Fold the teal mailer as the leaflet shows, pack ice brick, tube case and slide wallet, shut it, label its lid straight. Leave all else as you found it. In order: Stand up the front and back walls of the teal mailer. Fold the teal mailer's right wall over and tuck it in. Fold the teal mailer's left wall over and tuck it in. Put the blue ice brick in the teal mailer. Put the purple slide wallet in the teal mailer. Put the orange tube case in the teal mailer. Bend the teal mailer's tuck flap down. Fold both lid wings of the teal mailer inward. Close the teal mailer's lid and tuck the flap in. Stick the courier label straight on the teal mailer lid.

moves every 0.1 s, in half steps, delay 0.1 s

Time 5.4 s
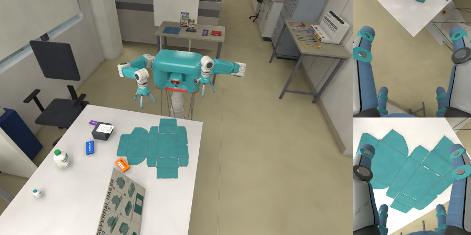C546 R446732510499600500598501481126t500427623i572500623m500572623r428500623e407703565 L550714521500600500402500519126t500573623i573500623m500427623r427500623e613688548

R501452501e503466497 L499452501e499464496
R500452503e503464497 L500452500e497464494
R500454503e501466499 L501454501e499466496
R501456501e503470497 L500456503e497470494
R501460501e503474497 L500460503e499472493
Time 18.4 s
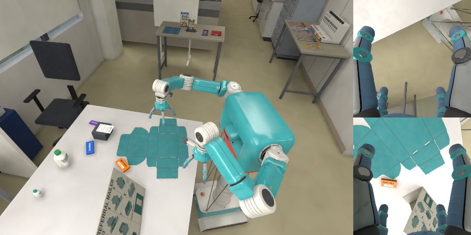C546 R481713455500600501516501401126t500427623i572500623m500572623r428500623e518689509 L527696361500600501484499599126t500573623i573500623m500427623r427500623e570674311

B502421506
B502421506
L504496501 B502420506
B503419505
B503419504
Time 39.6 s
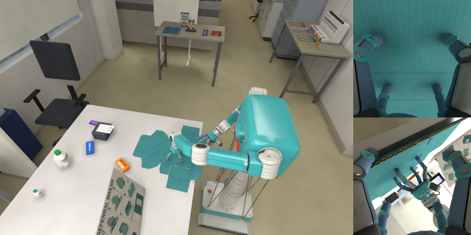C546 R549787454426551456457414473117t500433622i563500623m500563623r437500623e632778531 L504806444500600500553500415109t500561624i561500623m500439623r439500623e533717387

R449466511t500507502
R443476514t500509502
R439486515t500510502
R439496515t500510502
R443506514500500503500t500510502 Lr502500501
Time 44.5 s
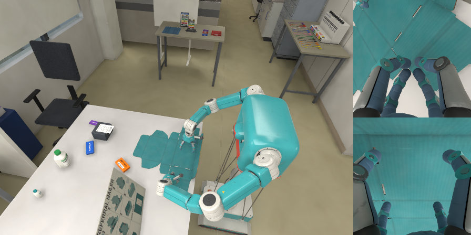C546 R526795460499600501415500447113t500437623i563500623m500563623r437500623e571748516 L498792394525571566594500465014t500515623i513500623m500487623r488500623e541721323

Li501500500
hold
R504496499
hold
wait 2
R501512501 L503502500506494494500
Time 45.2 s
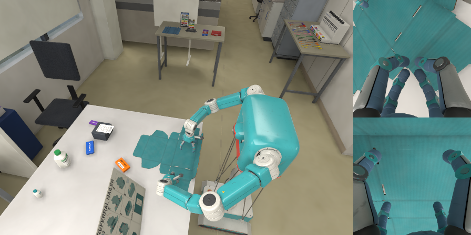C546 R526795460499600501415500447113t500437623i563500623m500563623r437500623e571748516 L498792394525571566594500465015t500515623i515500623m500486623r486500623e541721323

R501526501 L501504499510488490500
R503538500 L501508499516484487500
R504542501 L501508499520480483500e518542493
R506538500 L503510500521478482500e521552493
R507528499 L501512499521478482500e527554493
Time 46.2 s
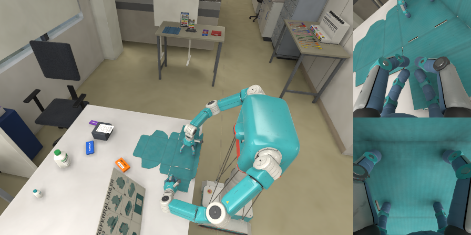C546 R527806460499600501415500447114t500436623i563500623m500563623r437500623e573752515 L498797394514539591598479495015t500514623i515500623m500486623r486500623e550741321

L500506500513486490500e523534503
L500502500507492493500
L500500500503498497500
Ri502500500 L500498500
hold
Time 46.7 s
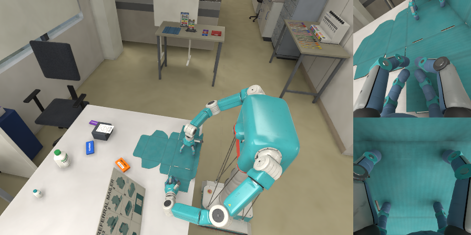C546 R527806460499600500415500447114t500436623i563500623m500563623r436500623e574752515 L498798394508531595596472501015t500514623i515500623m500486623r486500623e555748322

hold
hold
hold
Ri503500500 L497498500
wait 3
R516514496500500500500
R528514494
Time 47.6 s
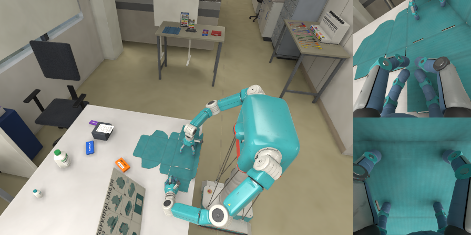C546 R527806460499600500415500447114t500436623i563500623m500563623r437500623e574752515 L498798394508531595596472501015t500514623i515500623m500486623r486500623e555748322

R548512492501498499500i503500500
R562512489
R569512490501498501500r503500501
R569512490501496501500
R562512492501496504500r503500500
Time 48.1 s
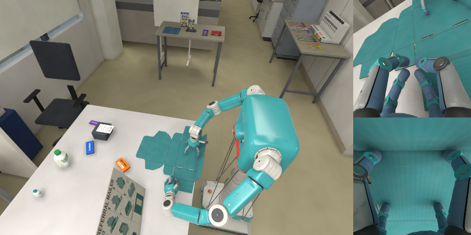C546 R535806458500600500416500446114t500437623i564500623m500564623r434500623e577756517 L498798394508531595596472501015t500514623i515500623m500486623r486500623e555748322

R554514492503498511500i501500499r503500500
R540514495506500520500
R527516499507500530500r503500501
R518518499507500535500t500498500
R517518500507500535500i501500500m500498500
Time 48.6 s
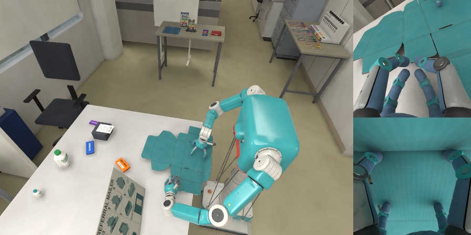C546 R546806456485599504418489444113t500438623i564500623m500565623r436500623e582760520 L498798394508531595596472501015t500514623i515500623m500486623r486500623e555748322

R514520500506500534500
R513522501506500534500t500497500r503500501
R510522501504500527500i501500500m500497501
R507522501503500520500
Ri500500501
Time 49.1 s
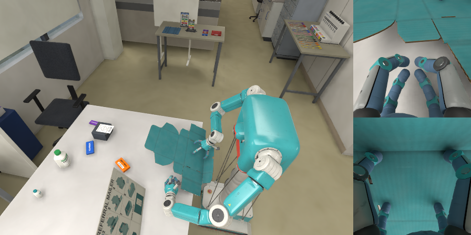C546 R548806456454588510425468442113t500438623i564500623m500565622r436500623e585762521 L498798394508531595596472501015t500514623i515500623m500486623r486500623e555748322

Rt500496499
Rm500497501
Rt500495499m500496501
R500520503499502499500r503500502
Lt500502500i502500500m500498500r498500500
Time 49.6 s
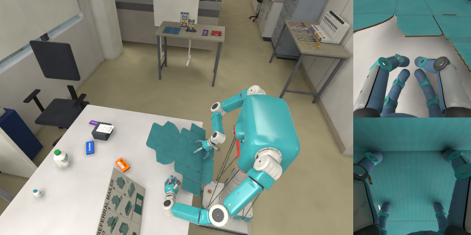C546 R548806455450586510427464441113t500438623i564500623m500564623r436500623e586763521 L498798394508531595596472501015t500514623i515500623m500486623r486500623e555748322

Rr504500502 L500498506t500510500i510500500m500490500r490500500
Rt500494499m500497501 L500498517t500518500i518500500m500482500r482500500
Rm500498501 L501496527501498501500t500524500i525500500m500475500r475500500e508518509
Ri500500499 L501494535
Rt500493499 L503492534503498500500
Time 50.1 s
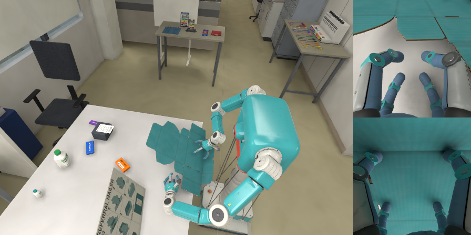C546 R548806455449586510427464441111t500438623i564500623m500563623r436500623e586763521 L498798397508531595596473501047t500531623i529500623m500471623r471500624e555750323

Rm500499501 L506490531
L510486524t500502500
Rt500492499i500500501 L514480517
L516476513503502500500
Rr504500500 L517474511
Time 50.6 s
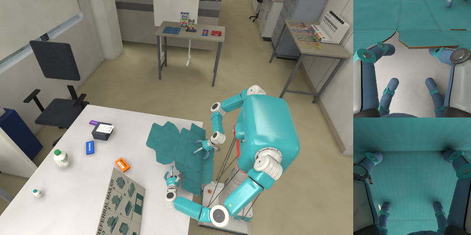C546 R548806455449586511427464441111t500438623i564500623m500563624r436500624e586763521 L501795404507529595596473502069t500541623i542500623m500459623r459500623e556751323

Rt500491498 L514476511504502499500t500502500
L513480510506504497500
Rm500499500 L511484511507506499500
Rt500490498m500500501 L513486513507506499500
Rm500501500 L511488514506506497500e504512507
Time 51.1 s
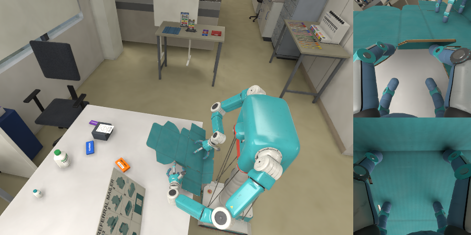C546 R548806455449585510428464441111t500438624i564500623m500563624r437500623e586763521 L505789407510525596596472497069t500541623i542500623m500458623r458500623e558750321

Rr502500500 L510490513506506497500e504516510
Rt500489497 L508492514507506499500
L506496514507506499500
L504498516506506497500t500502501
Ri500500499r501500501 L504498516504506499500
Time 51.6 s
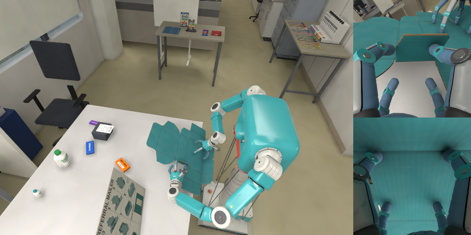C546 R548806455449585510428464441111t500438624i564500623m500563623r438500623e586763521 L508787411516519597595471490070t500542623i542500623m500458623r458500623e558753323

Rt500488497 L506498517506506500500
L504500518507506499500
Rm500502500 L504500524506506497500t500501500
Ri500500501r500500501 L507502533507508499500
Rt500487497 L508502537507508499500t500499499
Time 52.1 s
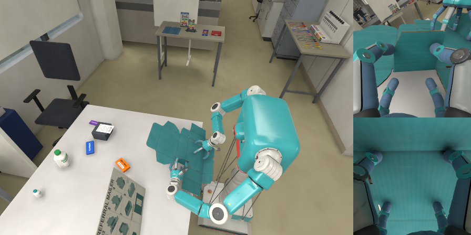C546 R548806455449585511427464441111t500438623i563500623m500563623r438500623e586763521 L509787415521513597594470483071t500543624i542500623m500458623r458500623e556755329

L507502538508508497500
L507502538507506499500i498500500
Rt500486496 L507502535
Rr499500500 L504502530503502500500i497500500
L503500523
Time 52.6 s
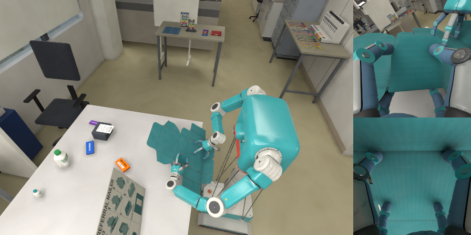C546 R548806455449586511427464441113t500438624i563500623m500564623r438500624e586763521 L512787425527507596593471476070t500542623i543500623m500458623r458500623e555759337

L501500516i499500500
Rt500485495 Lt500500501
Li501500500
hold
Rr499500499
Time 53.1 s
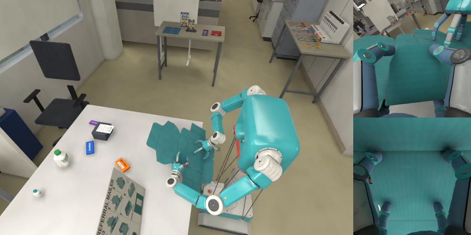C546 R548806455449586510428464441113t500438623i563500623m500564623r437500623e586763521 L513787428528506596592471475070t500542623i541500623m500458623r458500623e554759340

Rm500499500r498500500
Rt500485495
Rt500484495 L497500500
hold
Lt500499499
hold
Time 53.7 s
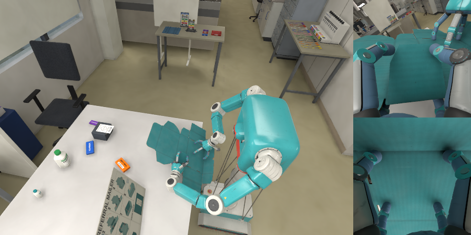C546 R548806455449586510428464441113t500437623i563500623m500564623r437500623e586763521 L512788428528506596592471475070t500542624i542500623m500458623r458500623e554759340

Ri501500500
hold
Rt500483495 Li495500500m500505500r505500500
L499500501t500500501
L496500501i495500500m500505500r505500500
Li501500500m500505500r505500500
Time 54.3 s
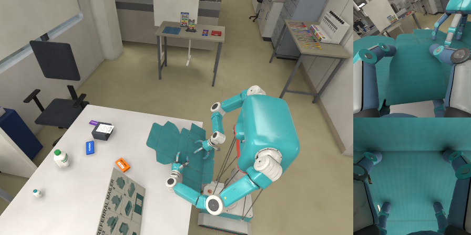C546 R548806455450586510428464441113t500437623i563500623m500564623r437500623e586763521 L512788428528506596592471475067t500542623i539500623m500462623r462500623e554759340

L497500500501498499500i501500500m500505500r505500500e507510507
L497502500t500499499m500505500r505500500
Lm500505500r506500500
Lm500505500r506500500
L496500501i498500500m500502500r503500500
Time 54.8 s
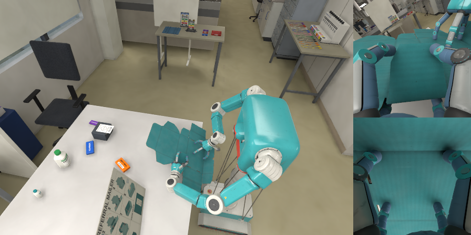C546 R548806455449586510428464441113t500437623i563500623m500564623r436500623e586763521 L512788428527505596592470476061t500542623i540500623m500468623r468500624e555760341

L496500501t500485497i479500494m500519493r519500492
Ri501500501 L496500501501498501500t500472492i463500485m500533483r533500482
Rt500483496 L497502500t500468487i457500477m500539475r539500474
L497504497501498499500t500479491i461500477m500526483r532500479
L497500494t500485493i468500480m500523486r528500482
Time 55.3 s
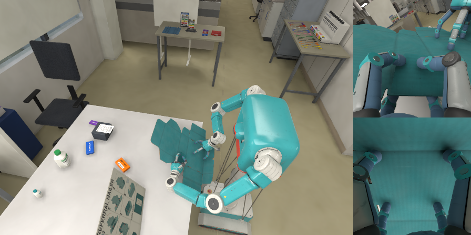C546 R548806455449585510428464440114t500437624i564500624m500564623r437500623e586763521 L511789429526505596593471477010t500514614i521500618m500491614r489500615e555761342

Rt500485495i501500500 L496496499501498499500t500491497i469500481r526500483
Rt500499499i494500501m500493501r507500501 L494496500
Rt500507501i486500502m500485502r515500502 L496498501501498499500t500490495i469500479m500523483r526500480
Rt500514501i478500502m500477502r523500502 L496498501i469500478
Rt500512501i481500502m500481502r520500502 L494498503501498499500
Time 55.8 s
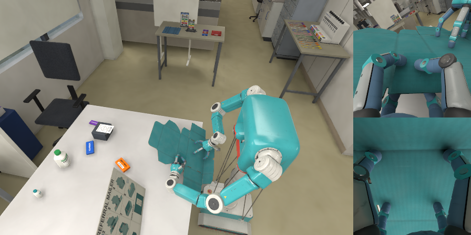C546 R548806455448585510428463441111t500438624i563500624m500562623r437500623e586763521 L510790429525504597593471478008t500514616i520500621m500492617r491500618e555761343

Rt500507500i488500501m500488502r514500502 L494498503r525500479
Rt500499500i497500500m500497501r506500501 L494498503501498499500
Rt500497500i501500500m500500501r503500501
Rt500495500i502500500m500502500r501500501
Ri504500500m500504500r500500501 L496498501
Rt500496499i505500499r499500500
R493518510500502494500t500496499i506500499m500505499r498500500 L496498501501498501500
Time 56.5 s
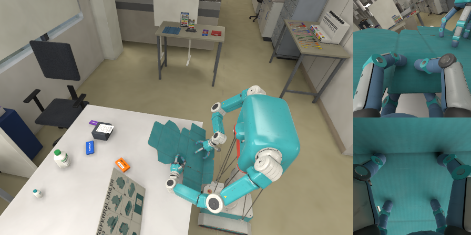C546 R549806455449585510428463442099t500443624i555500625m500555624r441500623e586763521 L510790429524503597593471478008t500514616i520500621m500492617r491500618e555761344

R493518510500502492500t500495499m500506499r497500500 L497498500503498508500
R493518510500502486500 L500498500503500517500
R490518510497500480500i502500500m500505500 L501498499504500527500t500492495i472500481m500520484r522500482
R490518510496500479500 L503498500506500531500t500495498i476500485m500517488r519500486
R490518510497502477500 L504498499506500534500t500492496i473500482m500519485r522500483
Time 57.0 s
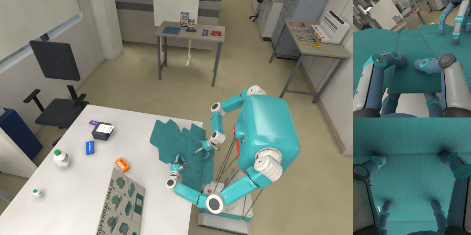C546 R549806455454588509426467442101t500443624i560500624m500557623r441500623e586763521 L510790429523504597596483478008t500514617i519500621m500492617r491500618e556762343

R490518510496502476500i503500499 L504500499507502535500t500490493i470500478m500522481r525500479
R491518508496500473500t500494499 L504502499507502535500t500489493m500523481
R493520510496500473500 L504504499507500535500
R493520510496502473500r497500501 L507504499507500538500
R493520510499502473500e492492500 L507504499507500538500
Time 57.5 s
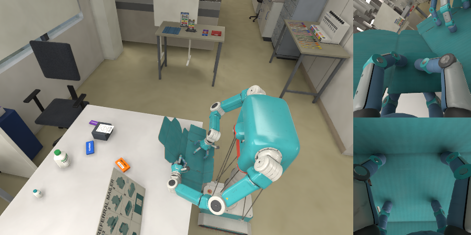C546 R548806455468594506421477443101t500443624i560500624m500557623r441500623e584762521 L511791429521506598596515478009t500514617i519500620m500492617r491500618e559764343

R494520508497500475500 L504506499505502537500
R494520508496500473500r497500500 L504508499505502537500e507504496
R494522508497500472500 L506508497507500535500e509506494
R497522508496500473500 L507508499507500535500
R497522508497500475500 L506508497507500538500
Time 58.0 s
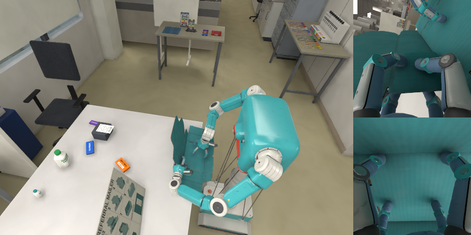C546 R548806455485599503418489443101t500443624i560500623m500557623r441500623e582760520 L513794428520508598586547479009t500515617i519500620m500492617r492500618e561766342

R499522507499500476500 L506510497507500538500
R500522508499500479500 L506512497507500538500
R501522507499500482500 L504512499507500535500
L501510499506498528500
L499508499504498521500
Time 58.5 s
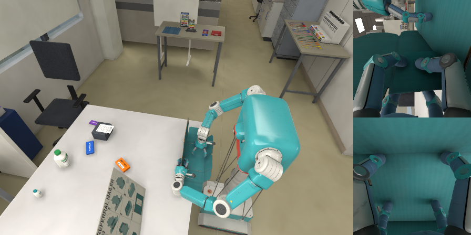C546 R547806455499600500417499444101t500443624i560500623m500557623r441500623e580759519 L516797428518508598566573482010t500516617i518500620m500492617r493500617e566769342

hold
L493506501499498507500
L492506500
hold
R504516507
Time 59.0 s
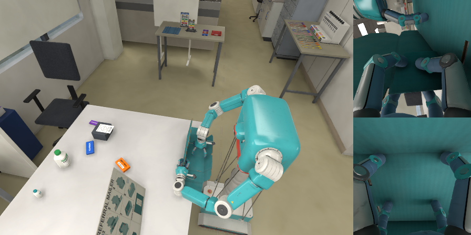C546 R547806455500600500417500444101t500443624i560500623m500557623r441500623e580758519 L517797428517508598560578483010t500516617i518500620m500492617r493500618e567770341

R504498507
R504474510
R500440514497498497500e480466525
R494420525490496501500t500499500i501500500e469438554
R487424547482494507500t500499500i502500500m500502500r498500500e488440582 L500506497500500503500
R486438565475492508500t500499500e524462595 L501506499
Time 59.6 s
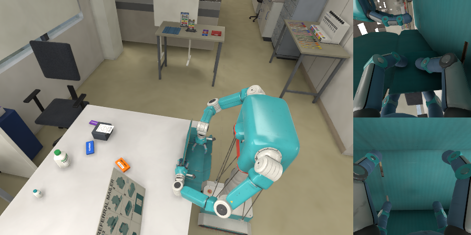C546 R547795459501600497418499443111t500438623i562500623m500561624r438500623e577752525 L516797428516508598560579483010t500516617i518500620m500492617r493500618e567770342

R486450576469490511500i501500500 L501506499499500499500
R487464578467490513500
R491480576466490514500e584508582 L503506500499500496500
R495492575466490514500e592512570 L504506499497500494500
R498498572466490511500 L506506500497502494500
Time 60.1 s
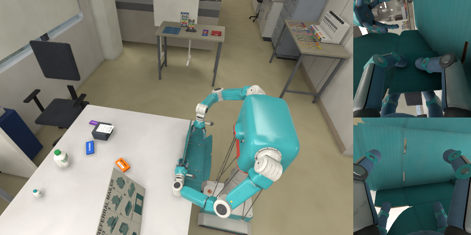C546 R543784477491595470425474439113t500437623i563500623m500563624r437500623e591747549 L516797428517508598561578483010t500516617i518500620m500492617r493500618e567770342

R497500571466490511500 L507506499499502493500
R498504566466490514500 L508506500497502492500
R501506558467490515500 L508506500497502492500
R501512541467490515500 L508506500497502492500
R498518524466488514500 L508506500497502492500
